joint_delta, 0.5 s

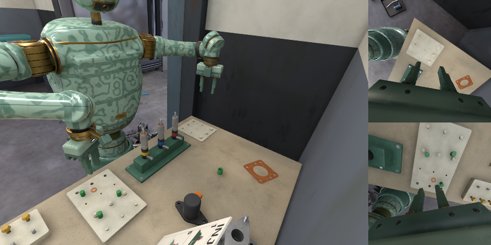R joints 103 62 -108 128 -125 92 -168, 381 -256 115, 0 0 -100, 46 -89 0, 28. L joints 86 64 -65 117 140 -133 -151, 428 306 232, 0 -1 -100, 95 31 0, 45. Torso joints 306. Base. Camera 843 -406 543, -52 68 -52, 77 63 6

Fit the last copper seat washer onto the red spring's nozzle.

R415505462460439407497500 L500500499500500500501500 B500500500
